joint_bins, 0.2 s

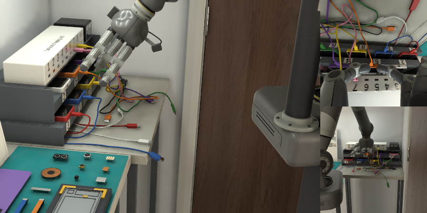R joints -32 19 25 117 34 17 -153, 353 539 981, 8 60 -79, -98 20 6, 15, tips 0 -20 158, 30 124 157, 0 18 160, -30 125 157. Torso joints 708. Base. Camera -944 607 1415, 90 -17 -39, -17 -99 4

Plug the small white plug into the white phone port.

151 141 155 128 127 111 129 25 128 128 128 128 128 128 128 128 128 128 128 128 128 128 128 128
